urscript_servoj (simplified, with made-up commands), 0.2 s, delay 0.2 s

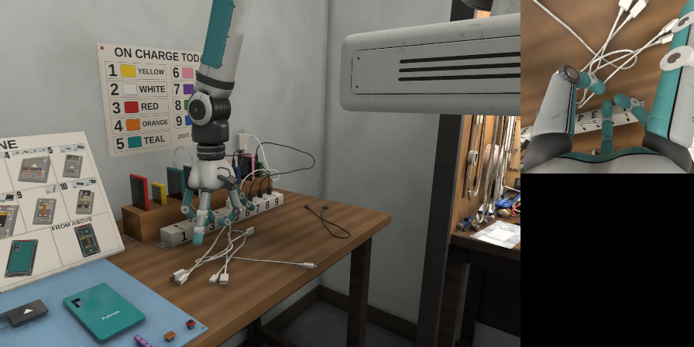R joints -11 54 107 0 18 -5, 528 92 69, 0 0 -100, 96 28 0, 22, tips 0 -19 133, 113 -37 129, 11 15 133, -12 15 132, -109 -35 133. Torso joints 851. Base. Camera -31 560 354, 65 -72 -23, -74 -67 -1
servoj([-0.1928, 0.9460, 1.8709, -0.0021, 0.3219, -0.0858])
rq_move(219)
set_thumb([0.000, -0.019, 0.133])
set_index([0.113, -0.037, 0.129])
set_middle([0.011, 0.015, 0.133])
set_ring([-0.012, 0.015, 0.132])
set_little([-0.109, -0.035, 0.133])
set_torso([0.851])
set_base([0.000, 0.000, 0.0000])

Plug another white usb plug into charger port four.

servoj([-0.1936, 0.9844, 1.8475, -0.0049, 0.3081, -0.0997])
rq_move(223)
set_thumb([0.000, -0.018, 0.133])
set_middle([0.010, 0.014, 0.133])
set_ring([-0.011, 0.014, 0.132])
set_little([-0.112, -0.037, 0.129])
set_base([0.000, 0.000, 0.0002])
